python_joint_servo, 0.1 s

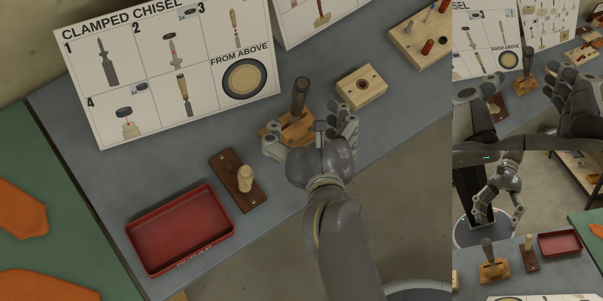R joints -89 57 -78 133 39 4 121, 593 18 1043, 67 -51 -54, -60 -80 1, 81, tips 0 -59 176, 30 45 178, 0 45 178, -30 45 178. Torso joints 790. Camera 333 425 2106, 28 -23 -93, -66 -76 -1
arm.servo_j([-1.557, 1.001, -1.359, 2.323, 0.685, 0.069, 2.112])
arm.gripper.move(0.081)
arm.move_thumb(0.000, -0.059, 0.176)
arm.move_index(0.030, 0.045, 0.178)
arm.move_middle(0.000, 0.045, 0.178)
arm.move_ring(-0.030, 0.045, 0.178)
torso.move(0.790)

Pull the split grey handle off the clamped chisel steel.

arm.servo_j([-1.553, 0.999, -1.348, 2.322, 0.690, 0.064, 2.114])
arm.gripper.move(0.069)
arm.move_thumb(0.000, -0.048, 0.176)
arm.move_index(0.030, 0.044, 0.178)
arm.move_middle(0.000, 0.044, 0.178)
arm.move_ring(-0.030, 0.044, 0.178)
